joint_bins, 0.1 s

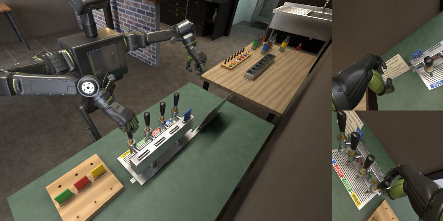R joints 121 50 -117 114 -96 50 -139, 490 -152 1066, 0 1 -100, 89 46 0, 24, tips 15 31 124, 24 71 125, 6 68 126, -10 40 66, -22 39 60. L joints 97 64 -72 112 75 -87 48, 486 286 1139, 0 -1 -100, -100 -3 0, 17, tips 17 -24 106, 17 -70 108, 6 -43 74, -10 -40 66, -21 -40 59. Torso joints 439. Base. Camera 903 -372 1590, -49 54 -69, 72 70 3

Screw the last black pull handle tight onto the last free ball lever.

130 118 127 131 117 148 174 56 128 129 127 128 127 128 128 126 127 128 128 128 128 128 128 128 128 128 128 128 128 128 47 128 128 128 128 128 128 128 128 128 128 128 128 128 128 128 128 128 128 128
